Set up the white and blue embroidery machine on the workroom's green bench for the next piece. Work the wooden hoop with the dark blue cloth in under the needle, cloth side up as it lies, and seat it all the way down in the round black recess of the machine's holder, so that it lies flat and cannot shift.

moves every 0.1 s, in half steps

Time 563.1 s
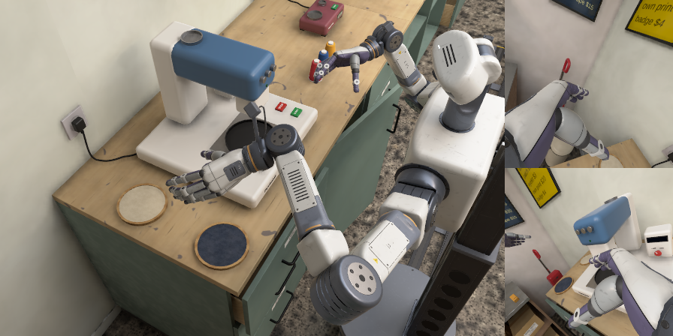C549 R555726525466543416406483529096t515488623i521606624m504606625r487607622l472604602e639780568 L459698421423547543554510584096t515512623i521394624m504394625r487393622l472396602e534692345

hold
R500496500 L500496500
R500488500e500488500 L500488500e500488500
R500474500e500472500 L500472500e500472500
R500460500e500458500 L500458500e500458500
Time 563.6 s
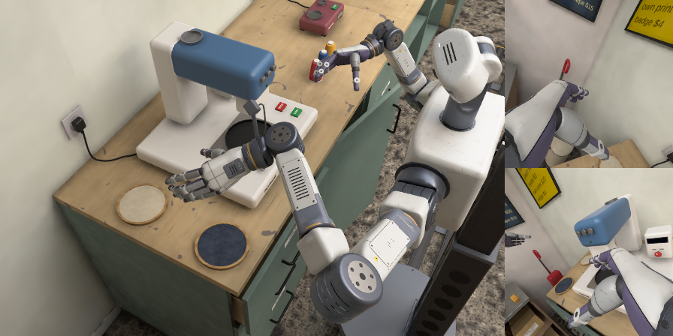C549 R555724525466543416406483529096t515488623i521606624m504606625r487607622l472604602e639778568 L459695421423547543554510584096t515512623i521394624m504394625r487393622l472396602e534690345

R501448498e495450504 L500448500e502452501
R500442500e493446508 L500444500e502450501
R500446500e495448504 L500448500e502450501
R500452500e500452500 L500452500e500452500
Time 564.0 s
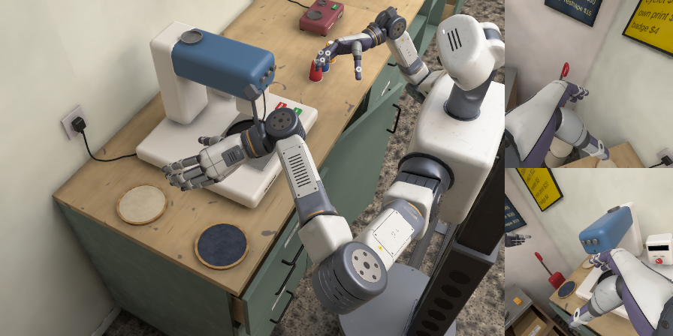C549 R555714525466543416406483529096t515488623i521606624m504606625r487607622l472604602e638768569 L459685421423547543554510584096t515512623i521394624m504394625r487393622l472396602e534680345

R500454500e501454498 L500454500e500454500
R500452500e500454500 L500452500e500454500
R500456500e501456498 L500456500e500456500
R500456500e501456498 L500456500e500454500
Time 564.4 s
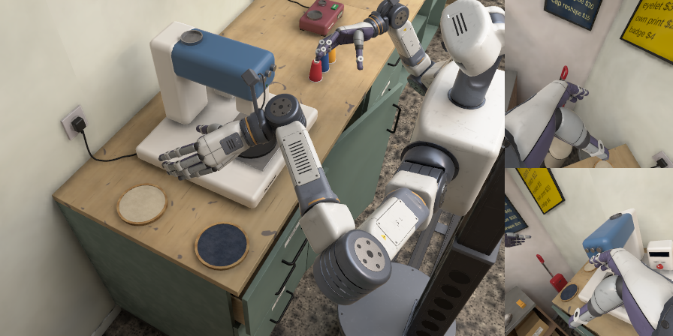C549 R555706525466543416406483529096t515488623i521606624m504606625r487607622l472604602e638759569 L459677421423547543554510584096t515512623i521394624m504394625r487393622l472396602e534671345

R500456500e501456498 L500456500e500454500
R500456500e501454498 L500454500e500454500
R500454500e500454500 L500454500e500454500
R500454500e500454500 L500454500e500454500
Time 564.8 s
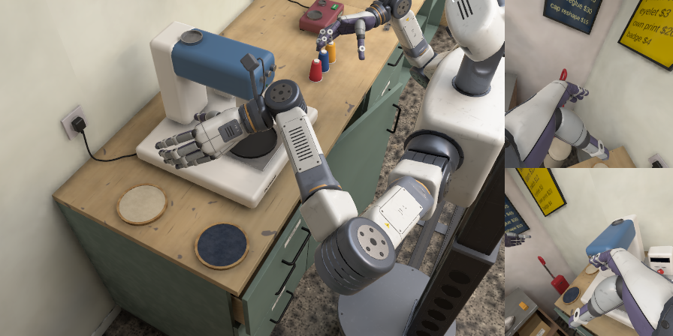C549 R555696525466543416406483529096t515488623i521606624m504606625r487607622l472604602e638751569 L459668421423547543554510584096t515512623i521394624m504394625r487393622l472396602e534663345

R500456500e500454500 L500456500e500456500
R500456500e501456498 L500456500e500456500
R500462500e506460494 L500462500e498458499
R500472500e508468491 L500472500e498466499
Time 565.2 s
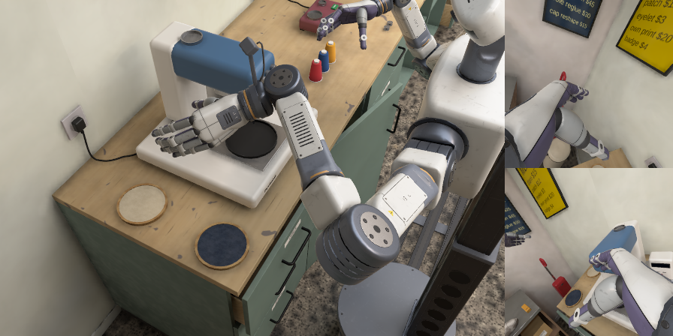C549 R555689525466543416406483529096t515488623i521606624m504606625r487607622l472604602e639742569 L459660421423547543554510584096t515512623i521394624m504394625r487393622l472396602e534654345

hold
hold
hold
hold
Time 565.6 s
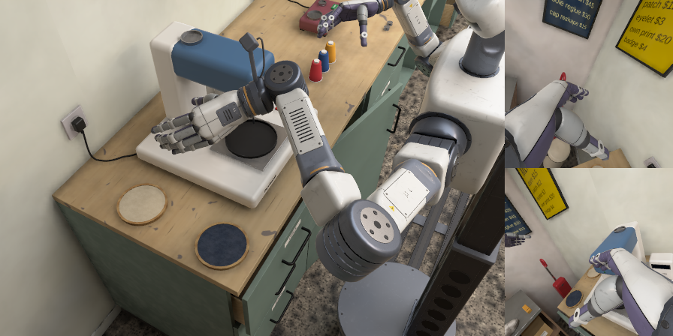C549 R555687525466543416406483529096t515488623i521606624m504606625r487607622l472604602e639741568 L459658421423547543554510584096t515512623i521394624m504394625r487393622l472396602e534652345

hold
hold
B500500503
B500500512
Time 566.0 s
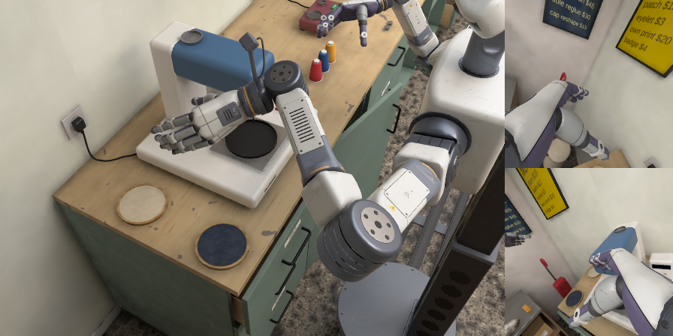C549 R555687525467543416406483529096t515488623i521606624m504606625r487607622l472604602e639740568 L459658421423547543553510584096t515512623i521394624m504394625r487393622l472396602e534652345

B500500526
B500500541
B500500552
B500500562
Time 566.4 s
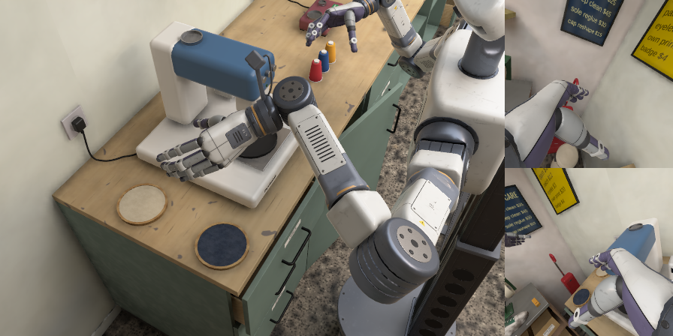C549 R546687516477543413403483517096t515488623i521606624m504606625r487607622l472604602e627740569 L464658401418547533543510590096t515512623i521394624m504394625r487393622l472396602e545652336

L501500498 B500500571
B500500577
B500500578
B500500578
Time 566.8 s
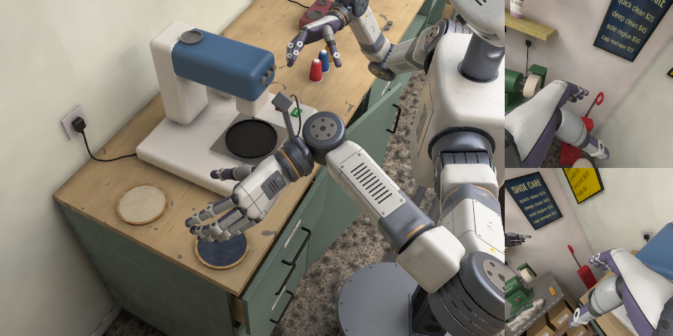C549 R533687497497543410402483495096t515488623i521606624m504606625r487607622l472604602e601740566 L478658367413547515522510597096t515512623i521394624m504394625r487393622l472396602e571652321

B500500576
B500500571
B500500562
B500500552
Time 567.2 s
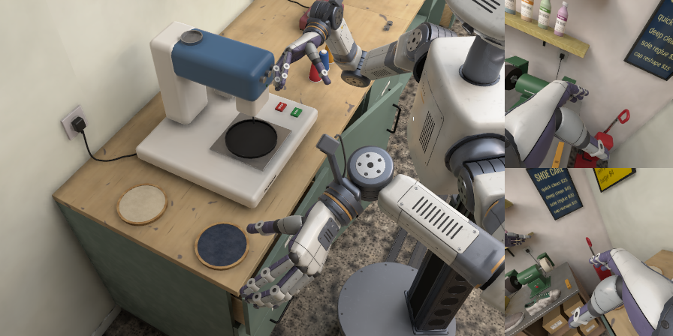C549 R525686478515543411404483476096t515488623i521606624m504606625r487607622l472604602e578740559 L497658339412547498503510599096t515512623i521394624m504394625r487393622l472396602e598652313

B500500539
B500500526
B500500512
hold
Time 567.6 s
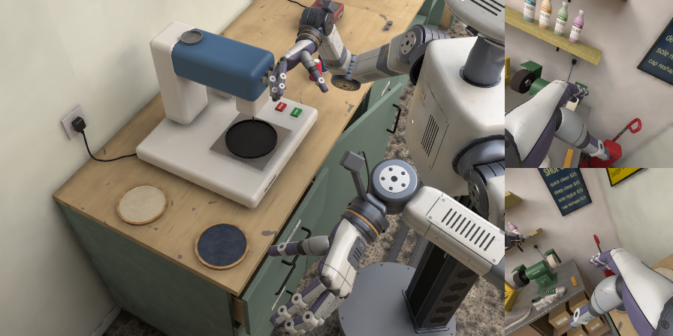C549 R524686471520543412406483470096t515488623i521606624m504606625r487607622l472604602e569740555 L504658331412547492496510599096t515512623i521394624m504394625r487393622l472396602e610652311

hold
B500500500
R501498498498500499500
R499496495496500495500
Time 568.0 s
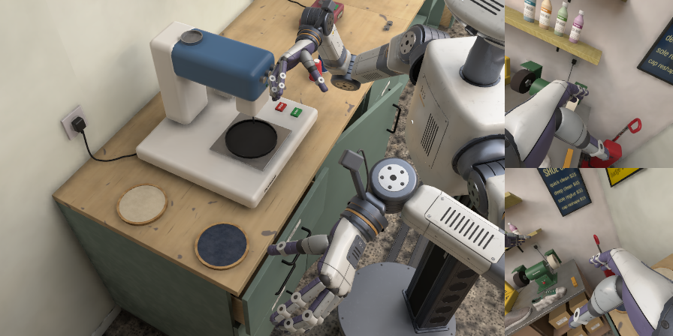C549 R524686471520542412406483470096t515488623i521606624m504606625r487607622l472604602e569740555 L504658331412547492496510599096t515512623i521394624m504394625r487393622l472396602e609652311

R496492491490498490500
R494488487485496482500e493498496
R494482483479496476500e492498498
R489476480474496469500e490496497
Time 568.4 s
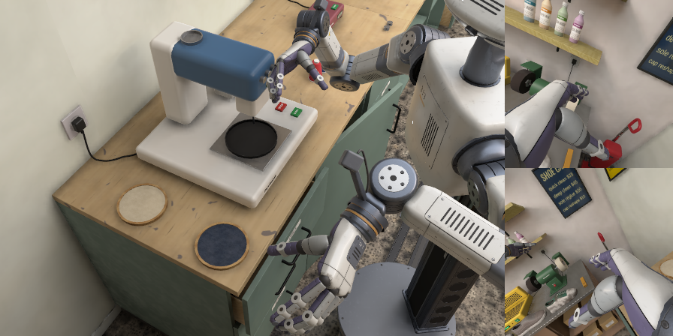C549 R523683469527530408405491469096t515488623i521606624m504606625r487607622l472604602e567740554 L504658331412547492496510599096t515512623i521394624m504394625r487393622l472396602e610652311

R486472476469494462500e487500490
R484466472464492454500e485500487
R478464469459490447500e481502485
R471462470455490437500e479502484
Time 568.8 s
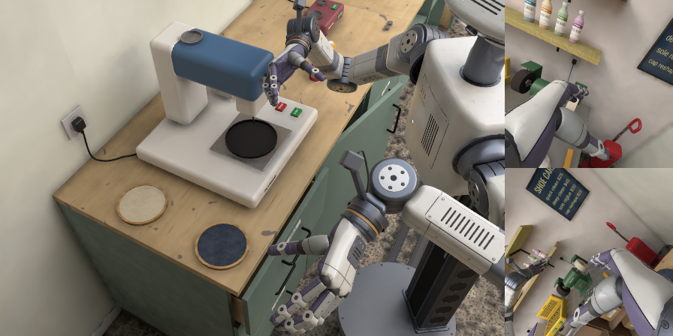C549 R520675463536497407408512464096t515488623i521606624m504606625r487607622l472604602e564740551 L504658331412547492496510599096t515512623i521394624m504394625r487393622l472396602e610652311

R464462470455488430500e478500483
R457462471452486422500e476498482
R447466467452482415500e475496479
R438472467450480409500e473496478
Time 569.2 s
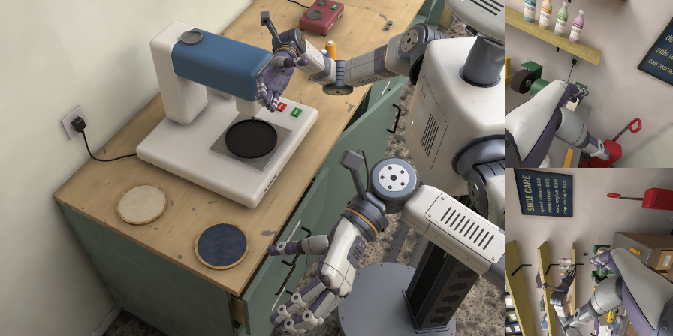C549 R511667458531450419427542446096t515488623i521606624m504606625r487607622l472604602e560740548 L504658331412547492496510599096t515512623i521394624m504394625r487393622l472396602e610652311

R428480465452478403500e472494477
R419492465450478398500e472496477
R412504461451476392500e470494476
R406518458451474389500e470492476
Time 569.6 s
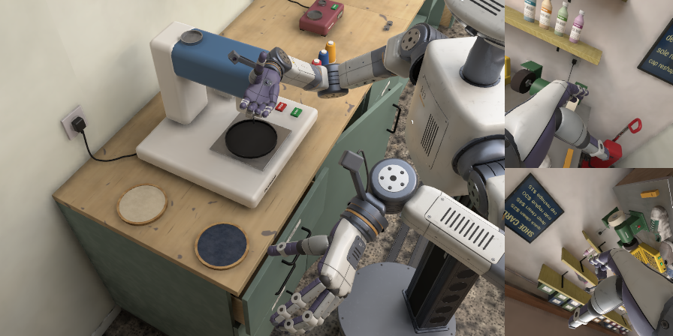C549 R494664452495417444472555421096t515488623i521606624m504606625r487607622l472604602e554739543 L504658331412547492496510599096t515512623i521394624m504394625r487393622l472396602e609652311

R402534453453474385500
R400552450452474383500
R402568446454476384500
R406584444452478383500
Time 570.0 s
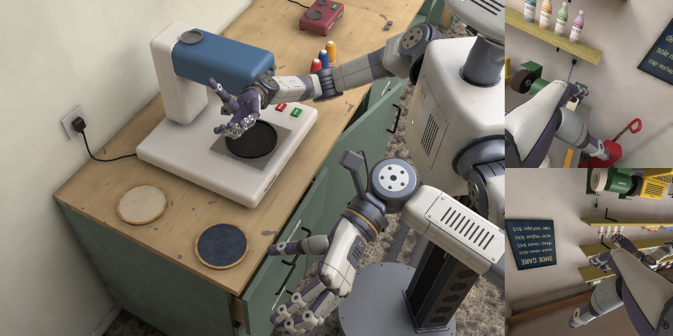C549 R473674443441428465522528406096t515488623i521606624m504606625r487607622l472604602e548738537 L504658331412547492496510599096t515512623i521394624m504394625r487393622l472396602e610652311

R412596445454482384500
R421610445454486386500
R428618449454492391500
R437626453454498395500e472482472
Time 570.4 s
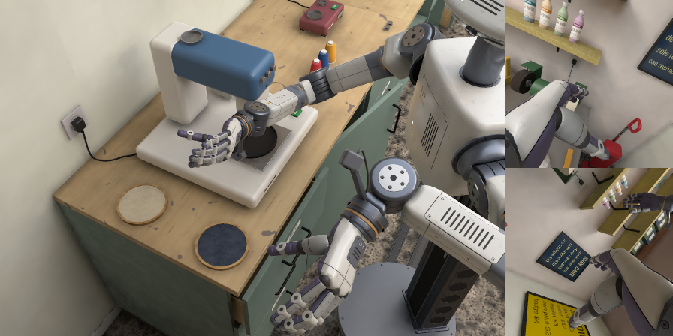C549 R456697433406477474531476408096t515488623i521606624m504606625r487607622l472604602e542734532 L504658331412547492496510599096t515512623i521394624m504394625r487393622l472396602e610652311

R445630459455502398500e471478474
R453626469455508405500e471474479
R459626479455514410500e473476478
R466620487457520418500e475476479
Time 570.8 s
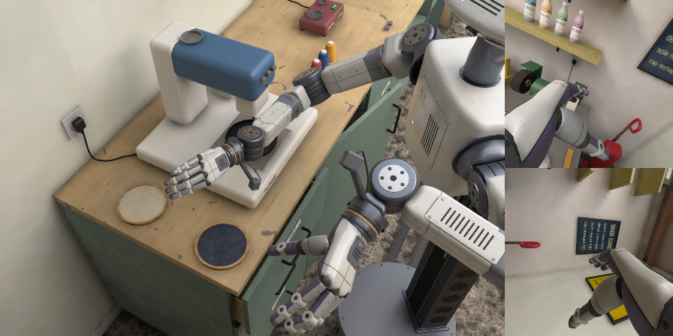C549 R447723428407529479499439420096t515488623i521606624m504606625r487607622l472604602e537731527 L504658331412547492496510599096t515512623i521394624m504394625r487393622l472396602e610652311

R471612495459526426500e476476477
R475604504463530435500e478476478
R477596512466532443500e480478479
R479586520468532452500e482480483
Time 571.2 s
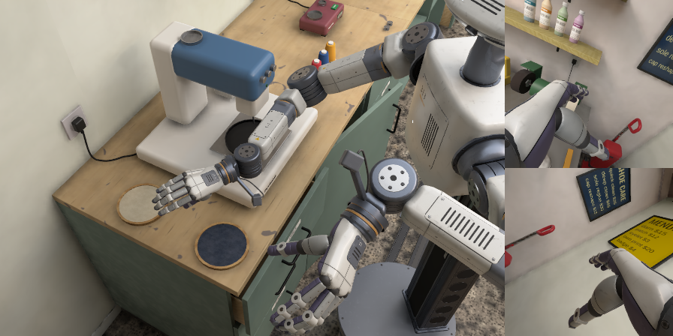C549 R443744429422561484458431441096t515488623i521606624m504606625r487607622l472604602e533727523 L504658331412547492496510599096t515512623i521394624m504394625r487393622l472396602e610652311

R479574525468534459500e484480484
R481564529471534465500e486482485
R484554528475534472500e486482485
R486546529481530477500e489486487
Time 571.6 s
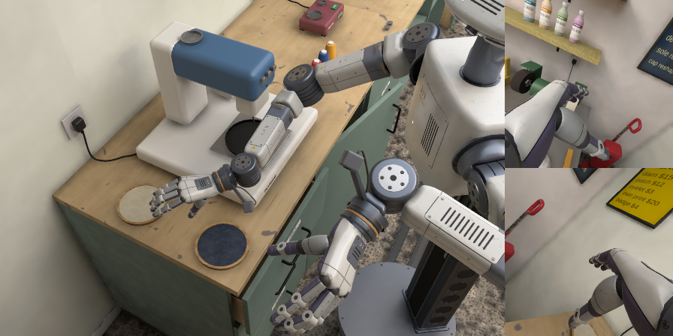C549 R440757434434574487433434466096t515488623i521606624m504606625r487607622l472604602e530723520 L504658331412547492496510599096t515512623i521394624m504394625r487393622l472396602e610652311

R487536527482526483500e491488488
R490530526486524488500e493490492
R493524521489520491500e493492492
R494516515492514493500e494494494
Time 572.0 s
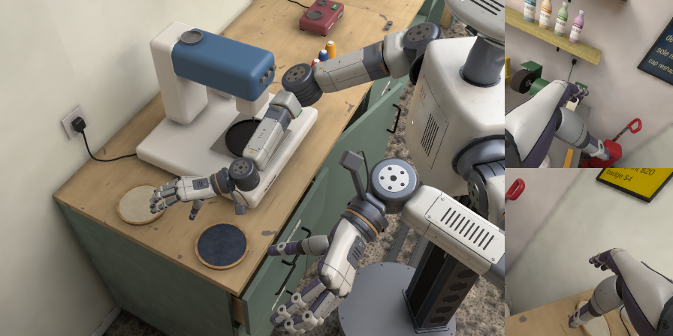C549 R438763439439578489424438483096t515488623i521606624m504606625r487607622l472604602e529721518 L504658331412547492496510599096t515512623i521394624m504394625r487393622l472396602e610652311

R494510510493510496500e498494496
hold
hold
hold
hold
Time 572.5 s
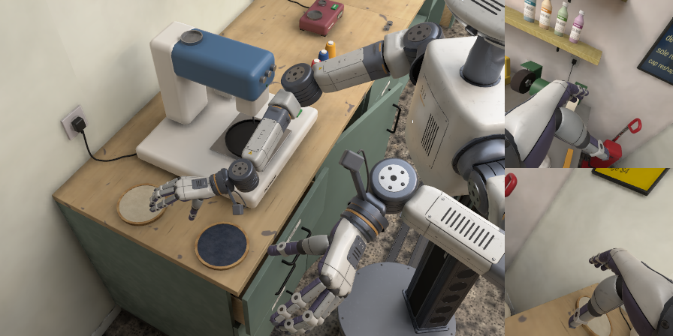C549 R437764440439579489422438487096t515488623i521606624m504606625r487607622l472604602e529721517 L504658331412547492496510599096t515512623i521394624m504394625r487393622l472396602e610652311

R500510500t500511501i500489501m500488500r500488500l500491505
R500520500
R502534501t500513501i500487500m500488500r500489500l501491504
R500542500t500512500i500489500m500488500r500489500l501491503
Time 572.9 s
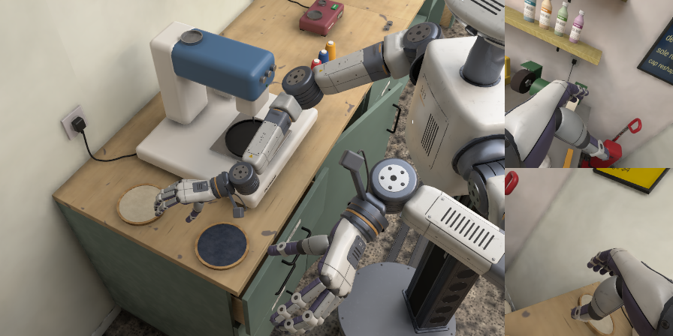C549 R438768440439579489422438487076t515501624i521592625m504593625r488594622l472594607e529722516 L504658331412547492496510599096t515512623i521394624m504394625r487393622l472396602e610652311

R500546500t500512500i500488500m500488500r500488500l500492502
R501548498t500512500i500488500m500488500r500488500l500484502
R501548498t500511500i500488500m500488500r500488500
R500546500t500503500i500498500m500499500r500494500l500494500e505514482
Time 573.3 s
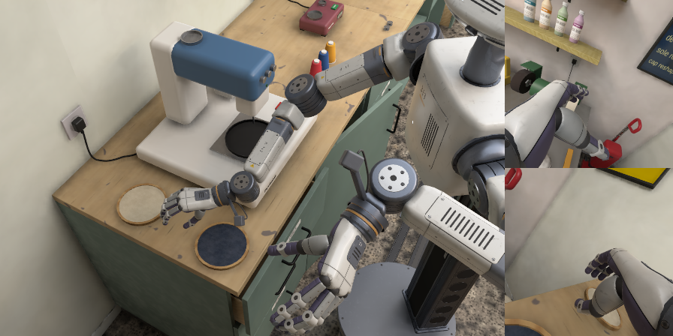C549 R438776440439579489422438487050t515514625i521578625m504579625r488580622l473579610e531727513 L504658331412547492496510599096t515512623i521394624m504394625r487393622l472396602e610652311

R500538500t501516498i500492499m500496499r500494500l500498500e504510484
R500530500502500501500t500502500i500498500m500497500r500497500
Rt500499500i500499500m500498500
Rt500511498i500493499m500495499
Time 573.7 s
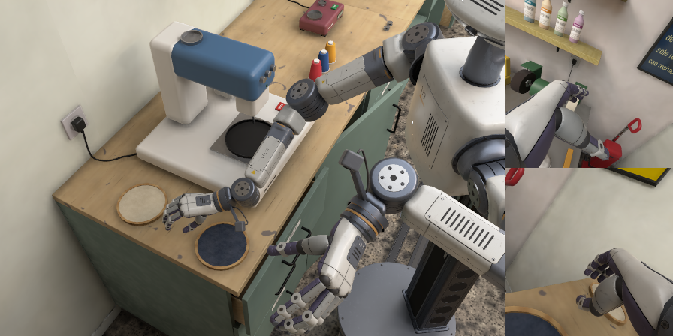C549 R438782440439579490423438486041t515519624i521574625m504576625r488575622l473577610e532729510 L504658331412547492496510599096t515512623i521394624m504394625r487393622l472396602e610652311

Rt500499500i500500501m500498500
Rt500499500i500501500m500499500
hold
R501506503
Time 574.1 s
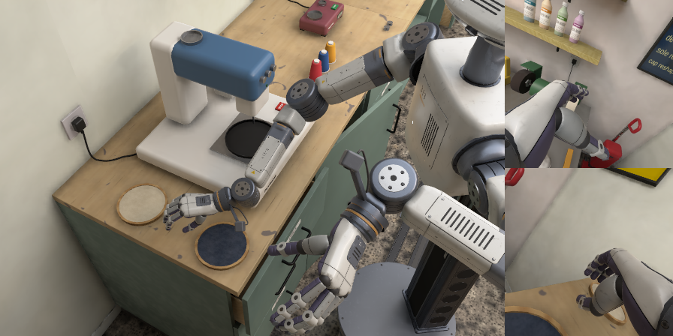C549 R438782440439579490423438486038t515521624i521574625m504574625r488574622l473577610e532729510 L504658331412547492496510599096t515512623i521394624m504394625r487393622l472396602e610652311

R501512503
R503524506
R504536509
R503542511
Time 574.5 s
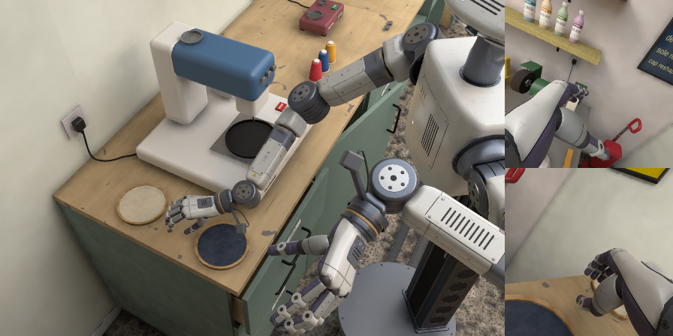C549 R438787441439579490423438486039t515520624i521574625m504574625r488574622l473577610e533731510 L504658331412547492496510599096t515512623i521394624m504394625r487393622l472396602e610652311

R502538508
R501528503
R502520501
R501514498
